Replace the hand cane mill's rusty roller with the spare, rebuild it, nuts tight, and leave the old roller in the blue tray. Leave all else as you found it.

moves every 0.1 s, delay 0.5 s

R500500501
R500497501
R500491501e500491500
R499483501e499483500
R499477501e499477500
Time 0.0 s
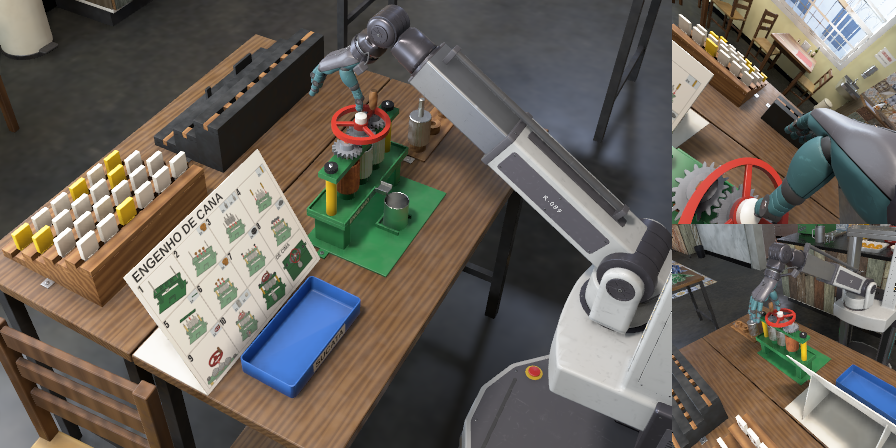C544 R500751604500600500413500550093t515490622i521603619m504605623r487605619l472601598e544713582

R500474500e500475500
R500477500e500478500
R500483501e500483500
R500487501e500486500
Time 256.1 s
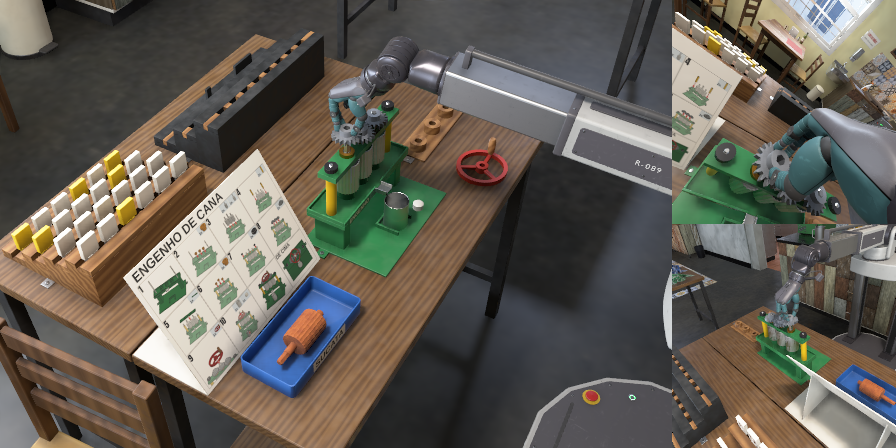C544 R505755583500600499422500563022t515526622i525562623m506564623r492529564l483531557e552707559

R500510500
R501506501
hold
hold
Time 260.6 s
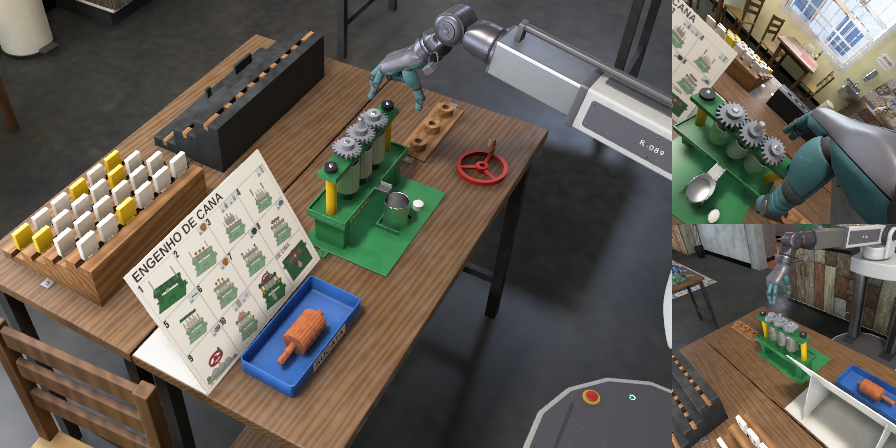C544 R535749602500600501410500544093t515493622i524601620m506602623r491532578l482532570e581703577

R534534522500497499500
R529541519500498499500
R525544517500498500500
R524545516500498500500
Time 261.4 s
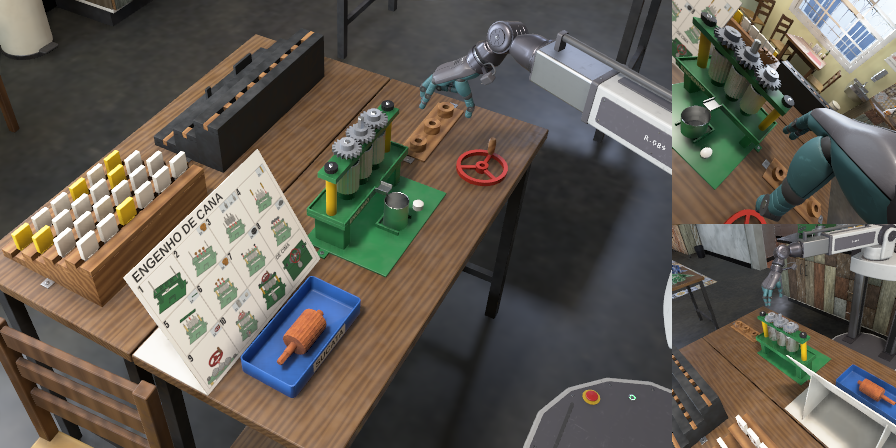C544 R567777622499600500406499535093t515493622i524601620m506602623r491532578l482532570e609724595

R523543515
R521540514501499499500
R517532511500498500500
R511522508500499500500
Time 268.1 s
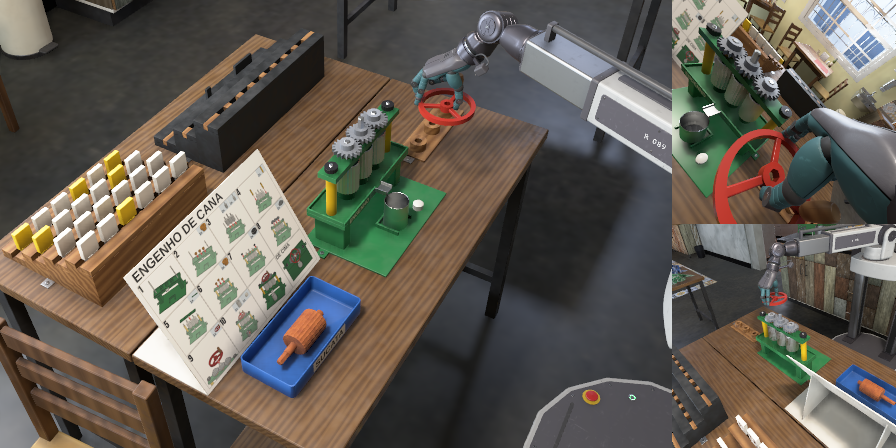C544 R554761619500600500404500528072t516503623i524591623m506590623r492529565l483531556e596711596

R476491489
R481495491
R480498491
R476500489
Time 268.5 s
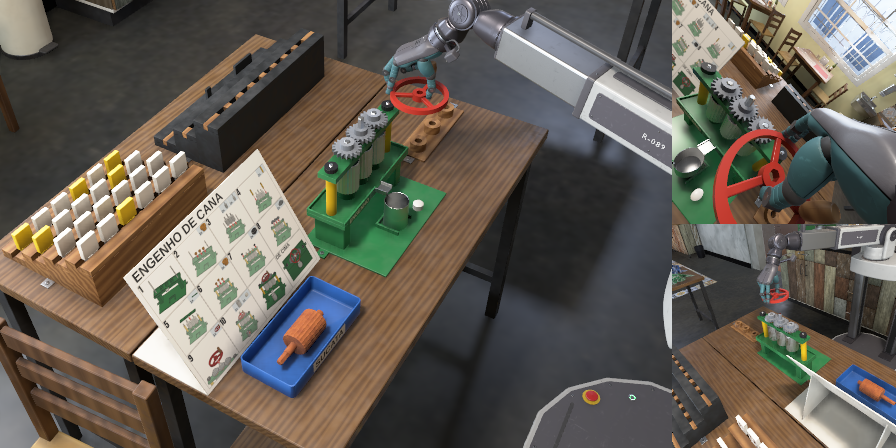C544 R534749610501600500404501528072t516504623i524591623m506590623r492529565l483531556e580703589

R470504487499499499500
R467506485
R471506487500500500500
R479504491
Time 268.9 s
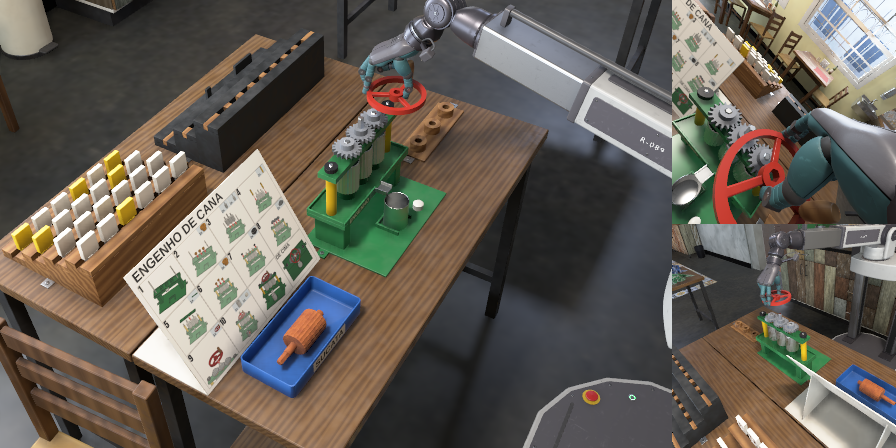C544 R524747605500600500404500528072t516504623i524591623m506590623r492529565l483531556e571701586

R489501495t501537493i499483501m500483498r500500498
hold
R501499501
hold
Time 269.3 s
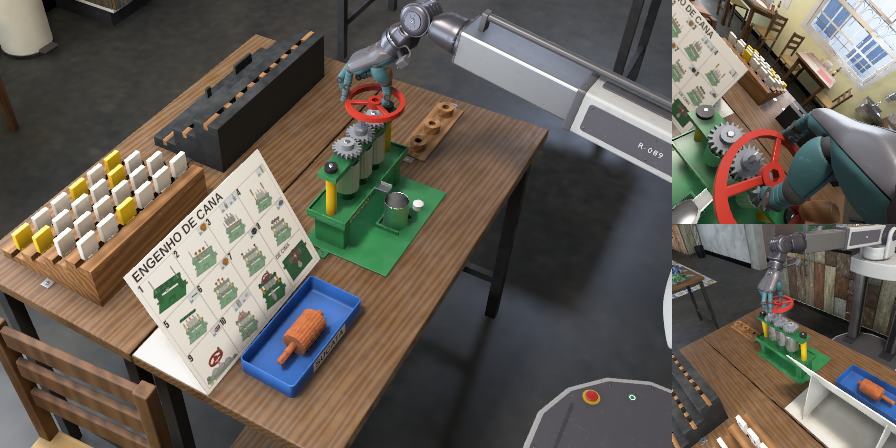C544 R510750599501600499404501528072t516504623i524591623m506590623r492529565l483531556e558703582

hold
hold
R501503501
R501507501501501499500
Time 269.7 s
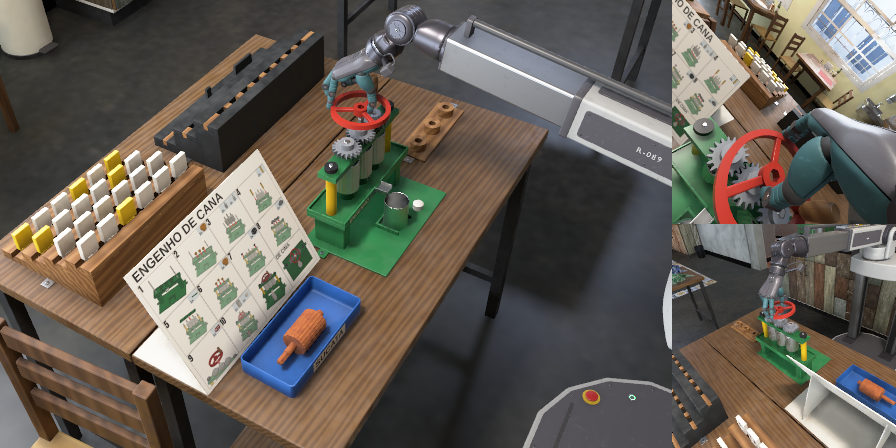C544 R507751598501600500404501528072t515504623i524591623m507590623r492529564l483531556e556703581

R500509501
R500509501
R501506501
hold
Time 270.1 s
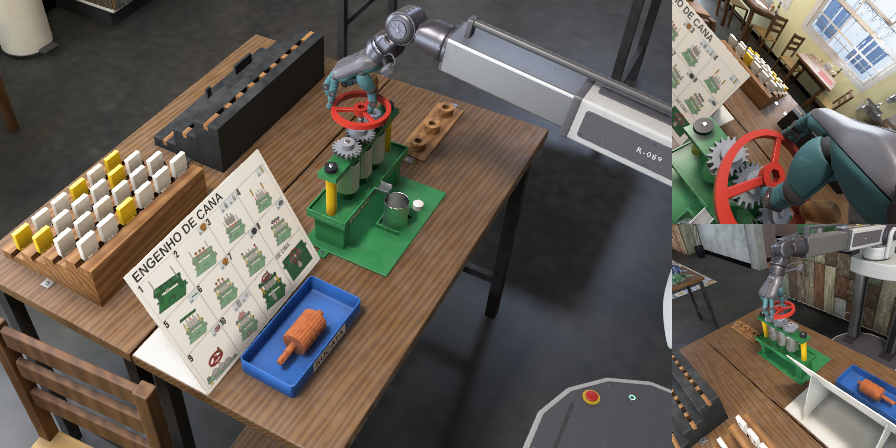C544 R508751598501600499404501528072t515504623i524591623m507590623r492529564l483531556e556704581

hold
hold
hold
R500503500501500500500
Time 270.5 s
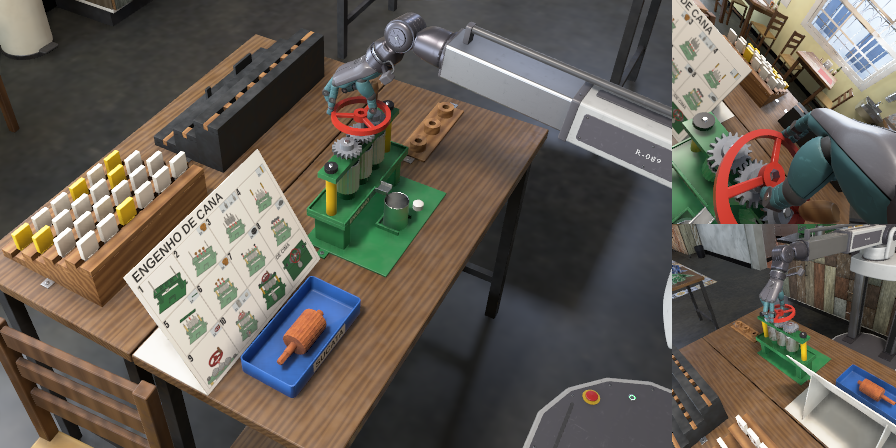C544 R508755598501600500404501528072t515504623i524591623m507590623r492529564l483531556e556708580

R500508500502500500500
R500511500
R500509500
R500505500
Rt503537493m499482498
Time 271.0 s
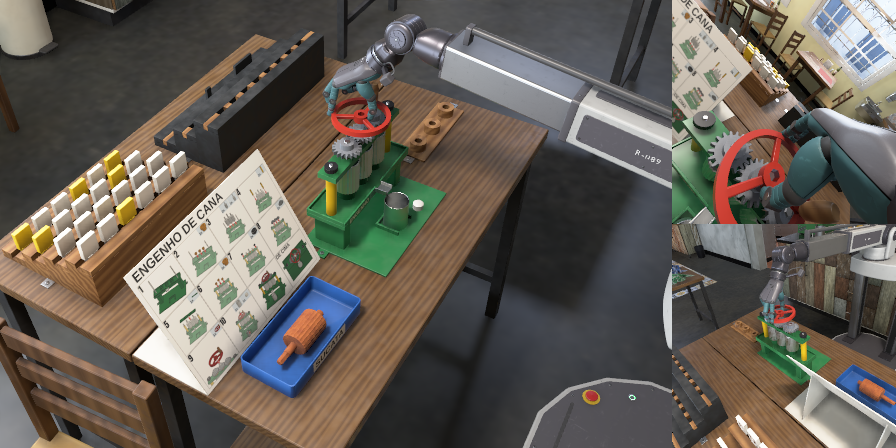C544 R508756598501600501404501529072t515504623i524591623m507590623r492529564l483531556e556708580

R500500501
hold
hold
Rt502529496i499487501m499487499
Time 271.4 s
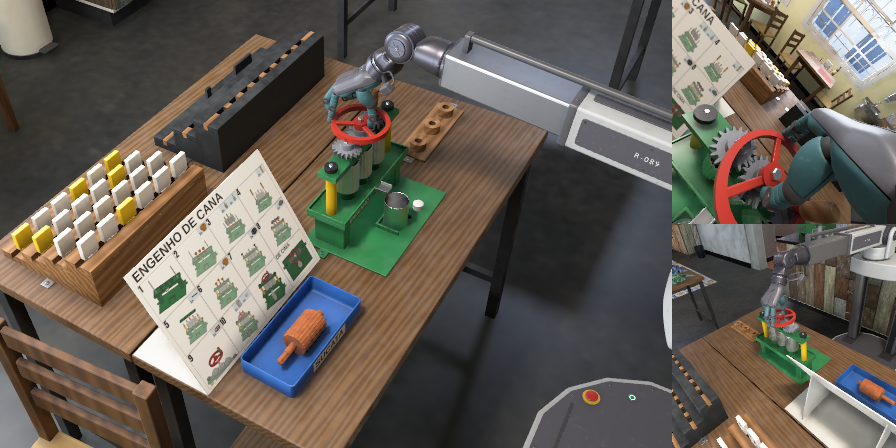C544 R508760598501600502404500529072t515504623i524591623m507590623r492529564l483531556e556712579

Rt500510500i500496501m500496500r500500499
Rt500499500i500501500m500501500r500500501l500500501
Rr499500500l500500499
Rm500501500r500500499l500500499
R500498500t500501500i500501500m500501500r500500499l501500500
R500491500t500498500i500503499m500503500l500500501
R500483501t500493499i500507498m500506499r500500503l500499504
R500481501t500491499i500508498m500509500r499501506l500499506
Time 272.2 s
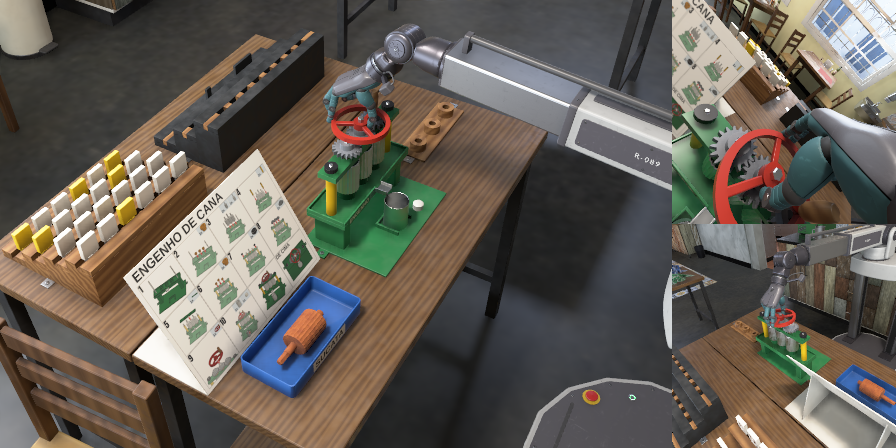C544 R507760598501600502404501529076t515501623i524592622m506592623r492528565l483531556e556712579

R500483501i500507498m500508500l500500506
R500490500t500497500i500503499r499502509l500500506
Rl500502508
Rt500501500i500499500r500502506
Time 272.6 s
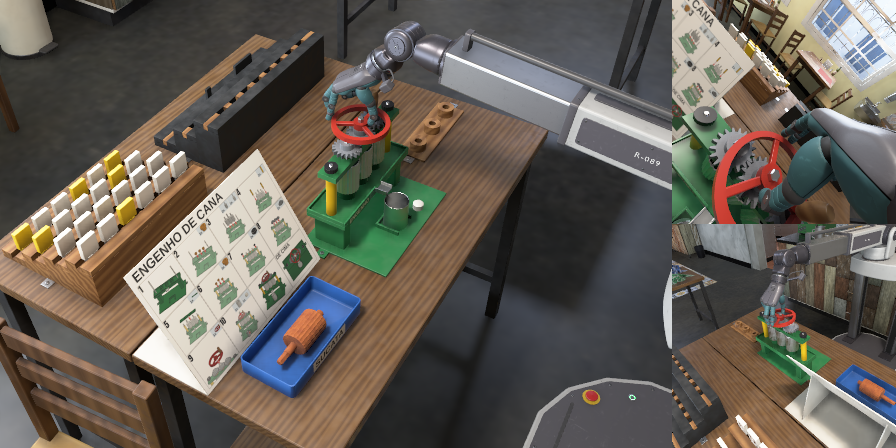C544 R507757598501600502404501529082t515499622i524596622m506595623r492528565l483531557e556709579

R500500501r500501503l500502506
R502499501t500502500i500501500m500499500
R509493501500501500500t500505500i500498501m500496500
R517486501500503500500t500508500i500495502m500492500
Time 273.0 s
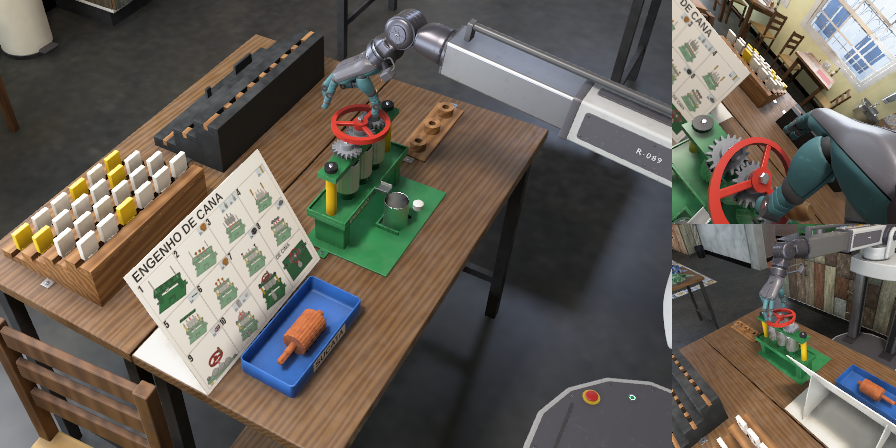C544 R507752598501600502404501529093t515492622i524602620m506602623r491530575l482530565e556705579

R528479501499505501500t500510500i500491503m500490500
R536474501499506501500t500511500i500490502m500489500
R542476500499507500500t500511500i500489502m500489500
R543483500499507499500t500510500i500489501m500489500
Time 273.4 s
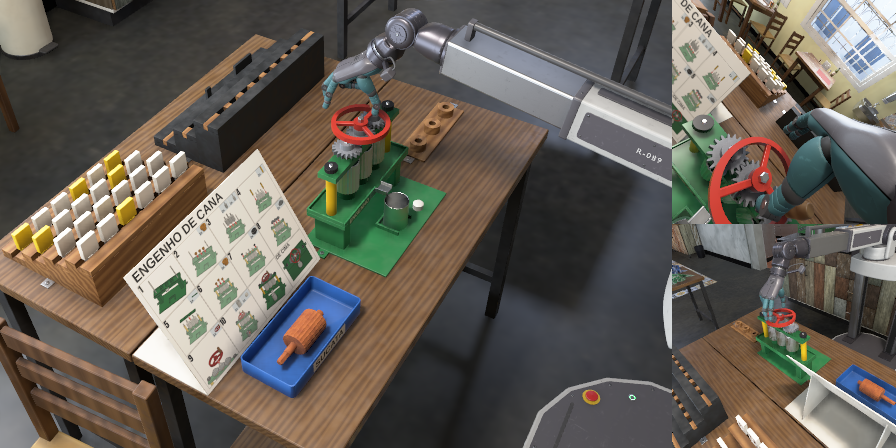C544 R510750598501600502405500530089t515496622i524601620m506600623r491531578l482532570e557703579

R538492501500506500500t500507500i500489500m500489499
R529499501500505500500t499506500i500489500m500489500
R523503501499504499500t499505500i500492500m500495500
R519507501499503499500t500505500i500496500m500496500
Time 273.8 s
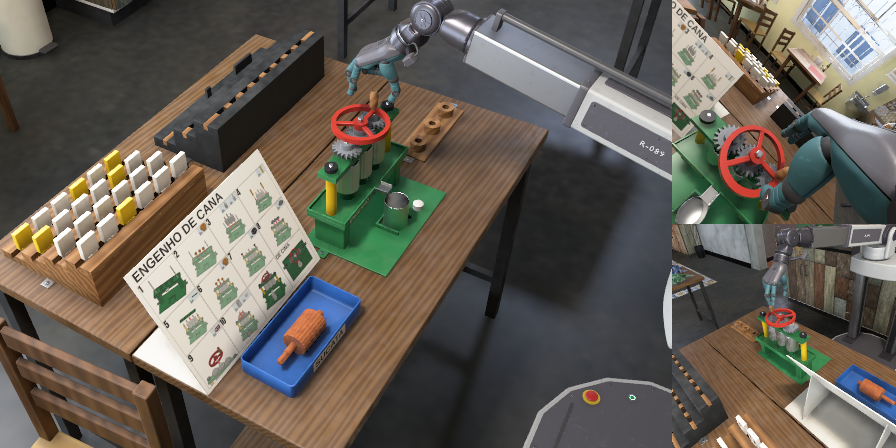C544 R524741598500600501407500538067t515507622i524590623m506588623r491531578l482532570e571696576

R515513500500503500500t500499500
R512519501t501504499i500494500m500494499r500499498l500500499
R511529501500502500500t500497500i500499500m500499500r500500499l500500501
R513540501499503500500t500501500m500501500
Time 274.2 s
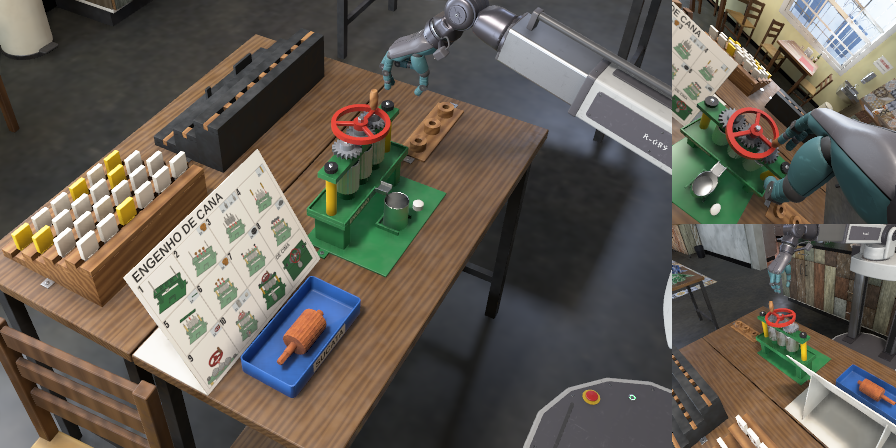C544 R539739598500600500411500545044t515517622i524575623m506576623r491531578l482532570e584694574

R513546501t500502500i500501500m500501500
R511549500500502500500i500501500m500501500
R508550500t500503500
R505551500
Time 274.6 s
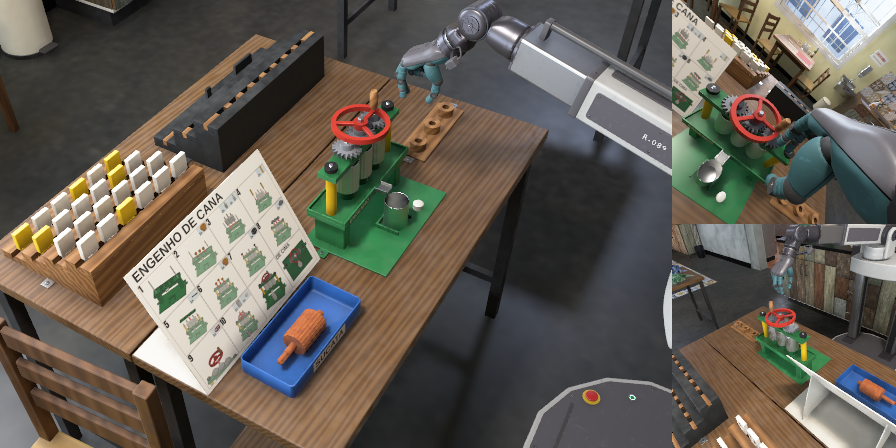C544 R545750598500600500413499549040t515518622i524572623m506572623r491531578l482532570e590702572

R503551501
R503551501500501499500
R503551501
R503551500
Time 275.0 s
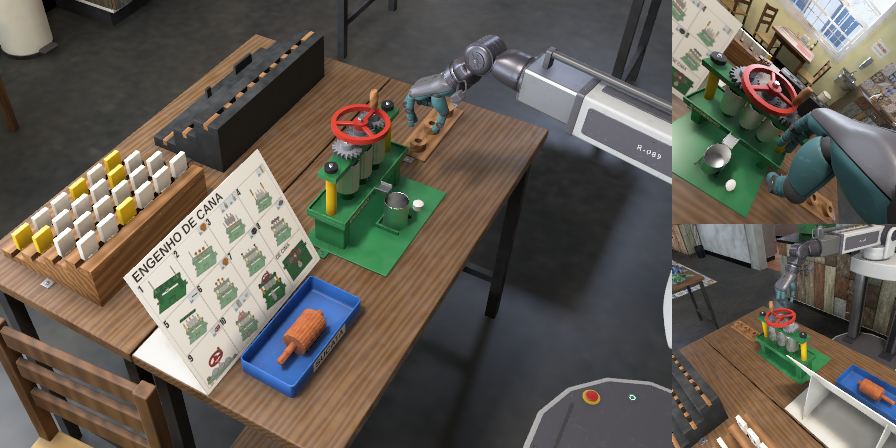C544 R549772597499600500414500551038t515521622i524574623m506574623r491531578l482532570e594720571

R502548500
R501544501
R501534501
R501523500
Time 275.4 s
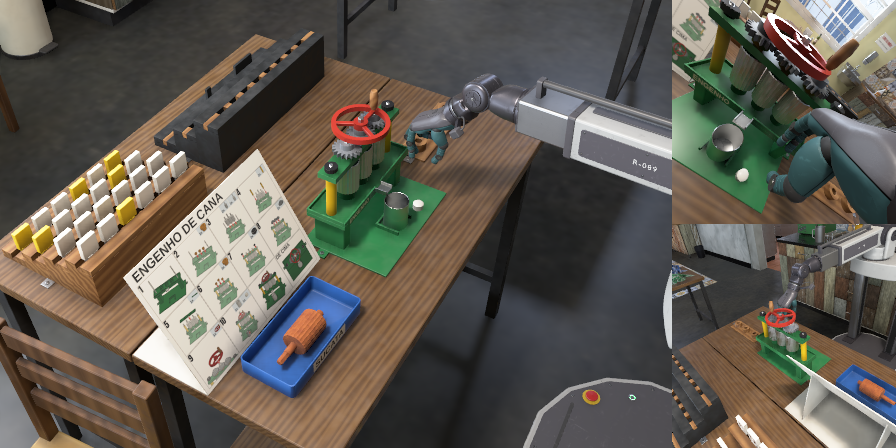C544 R551792598500600500414500551038t515521622i524574623m506574623r491531578l482532570e595739571

R500512500
hold
R500500501500501500500
hold
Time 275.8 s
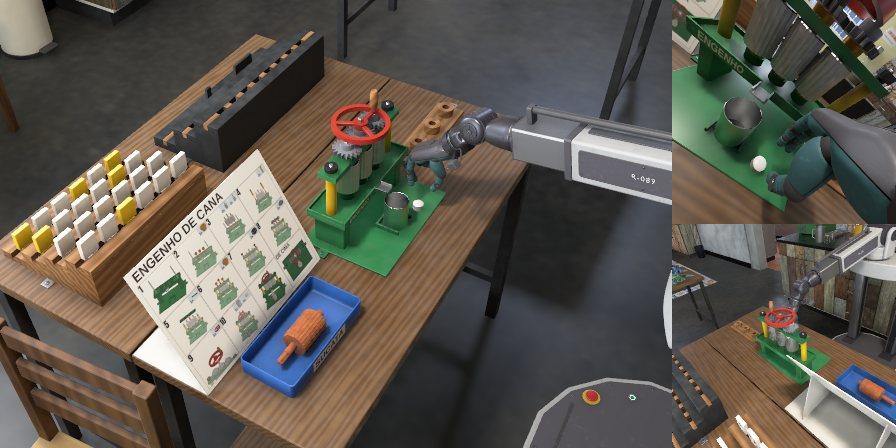C544 R551811598500600500414500551038t515521622i524574623m506574623r491531578l482532570e595754571

hold
R496505499
R494511497
R495514498
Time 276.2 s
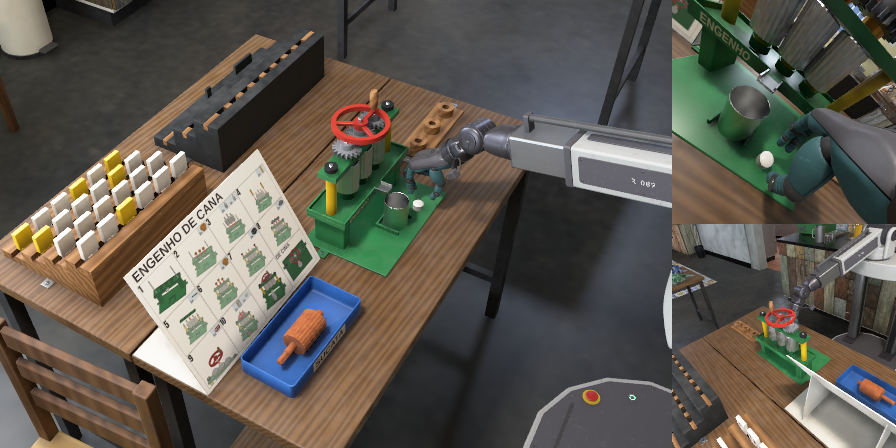C544 R551814598500600500415500552038t515521622i524574623m506574623r491531578l482532570e595757571

R497514499500499501500
R498513500
R500511501500500500500
R500506500
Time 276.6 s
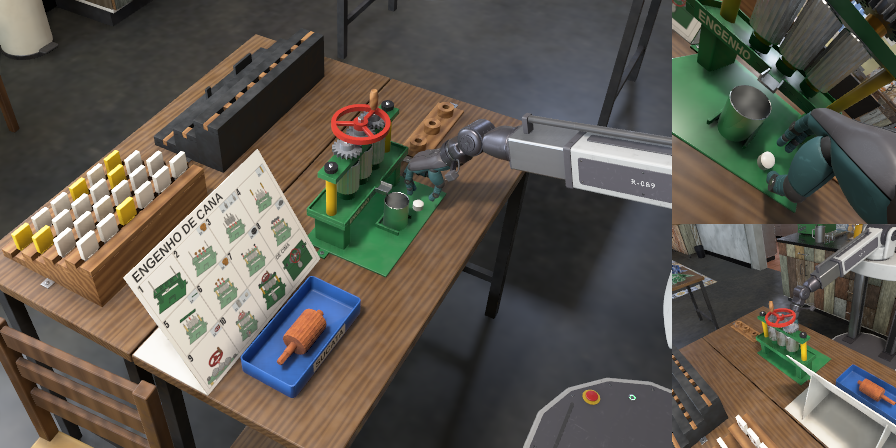C544 R550816597500600500415500552038t515521622i524574623m506574623r491531578l482532570e594759571

R500502500
hold
hold
Rt500503500i500496500m500497500
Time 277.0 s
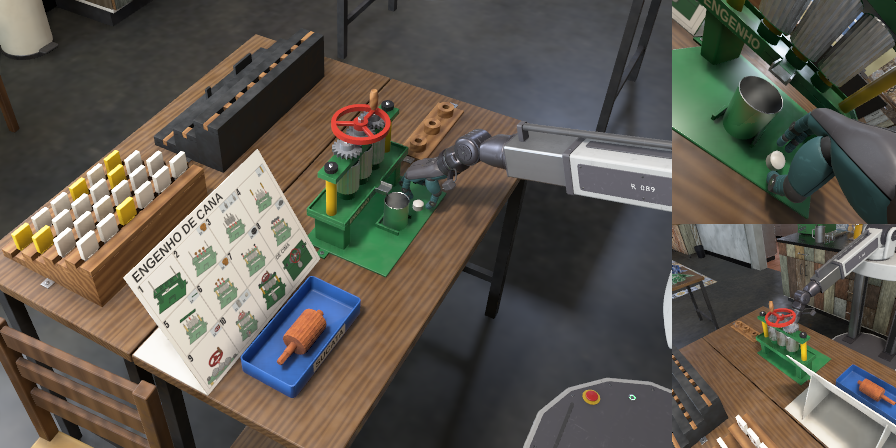C544 R549822597500600500414500552038t515521622i524574623m506574623r491531578l482532570e594764571

Rt500505500i500494500m500495500
Ri500494500
Rt500504500i500494500m500495500
Rt500504500i500494500m500495500
Rt500504500i500494499
Rt500504500i500494499m500495500
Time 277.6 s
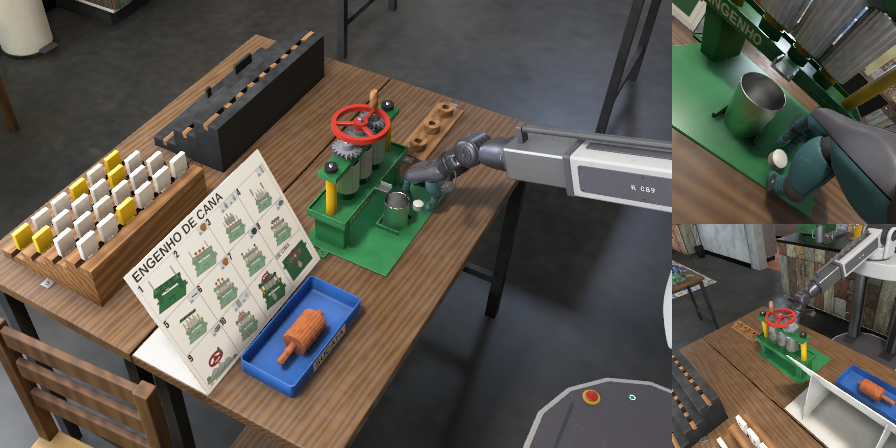C544 R550823597500600500414500552033t515523622i524571623m506571623r491531578l482532570e594764571

Rt500499500i500499500m500495500
Ri500501500m500495500
Rt500506499i499499500m500499500
Rt501514496i499496499m500498498r500499496l501500498
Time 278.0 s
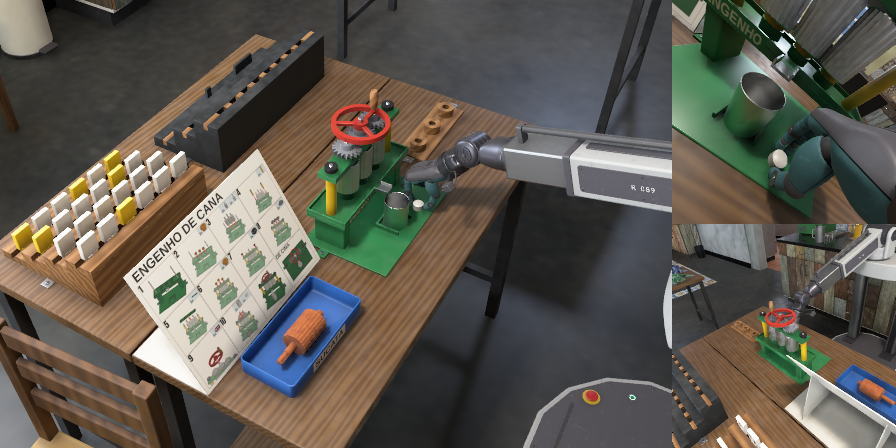C544 R550823597500600500414500552023t515527622i524565623m506566623r491531578l482532570e594764571

Rl502499496
Ri499494499m500495498r500499496
Rt501511497i499493499m500493498r500499496l502499496
Ri499492498r500499496l501499496
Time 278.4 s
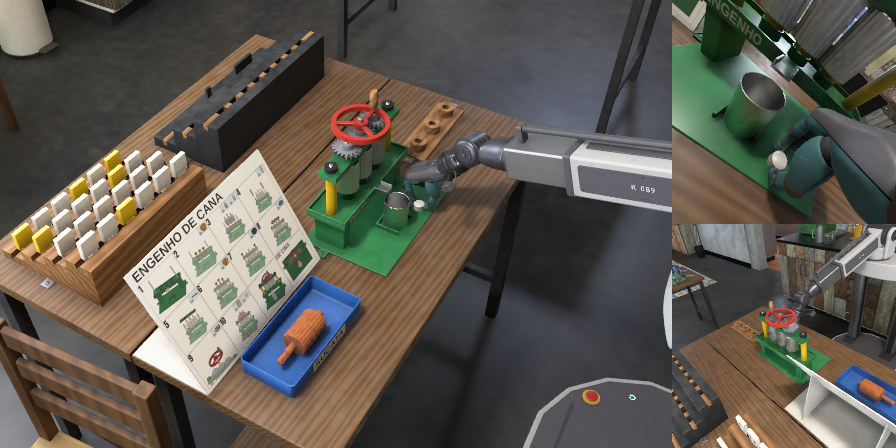C544 R550822597500600500414500552022t515526622i524564623m506562623r491531578l482532570e594764571

Rt501511497m499493497r500499496l501499496
Rt501512496r500499496l501500496
R499497501t501513496r500499496l501500497
R499490501t501514496r500499496l501500497
